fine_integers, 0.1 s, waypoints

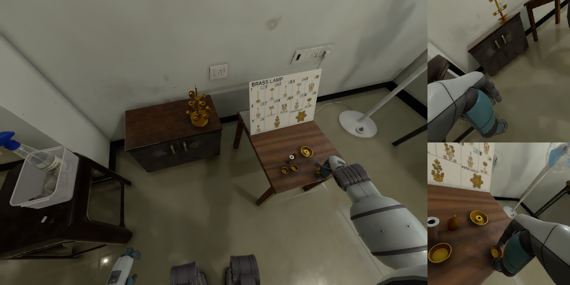R 479 -578 447, 1 0 -100, 68 -73 0, 13, tips 21 34 153, 23 81 155, 9 54 82. L 200 339 336, -1 0 -100, -100 0 1, 45, tips 21 -25 153, 30 -91 154, 6 -91 154. Base. Head -7 58. Camera 246 -8 1214, 52 -6 -85, -12 -99 0
47880,-57821,44721,29223,11462,100,1296,2117,3415,15292,2298,8106,15471,906,5396,8228,20036,33926,33623,22178,-22173,-89,4550,2130,-2504,15274,2981,-9071,15447,577,-9116,15418,0,0,0,-1216,10139

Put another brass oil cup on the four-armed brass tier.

47878,-57822,45314,29223,11463,99,0,2241,4387,15087,2401,7123,15244,904,5401,7956,20056,33961,33702,22198,-22059,-53,4559,2142,-2482,15276,2978,-9073,15445,580,-9117,15414,7,0,1,-1188,10139
